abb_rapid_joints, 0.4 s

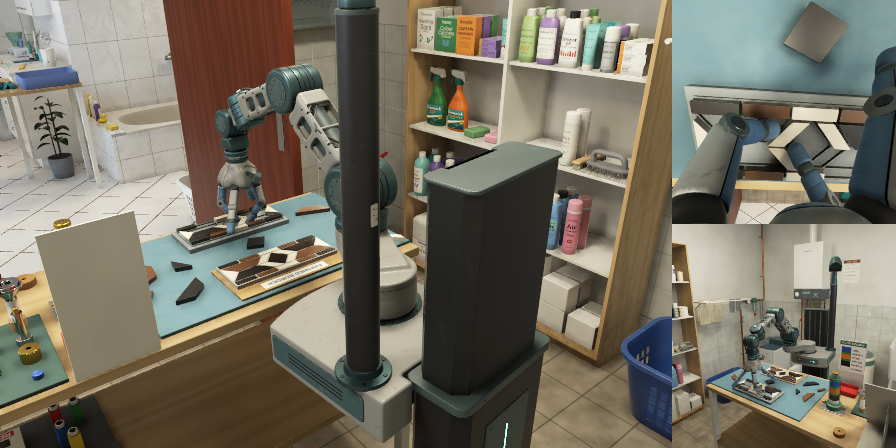R joints 33 -32 41 79 -2 60 -42, 659 -91 894, -2 2 -100, 74 68 0, 20, tips 0 -20 158, 121 0 141, 0 20 157, -120 0 141. Torso joints 587. Base. Camera -563 653 1510, 68 -60 -42, -67 -74 -3
MoveAbsJ [33.2,-32.1,41.4,79.4,-2.4,60.2,-41.5], vmax, fine, tool0;
g_MoveTo 20.3;
Set_thumb [0.0,-19.7,157.6];
Set_index [120.6,0.0,141.0];
Set_middle [0.0,19.6,157.4];
Set_ring [-120.4,0.0,141.2];
Set_torso [586.6];
Set_base [0.0,0.0,0.0];

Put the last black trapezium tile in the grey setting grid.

MoveAbsJ [35.1,-36.1,37.7,80.3,-2.7,63.0,-39.2], vmax, fine, tool0;
g_MoveTo 40.3;
Set_thumb [0.0,-29.7,157.6];
Set_index [123.5,0.0,138.8];
Set_middle [0.0,29.6,157.4];
Set_ring [-123.3,0.0,139.0];
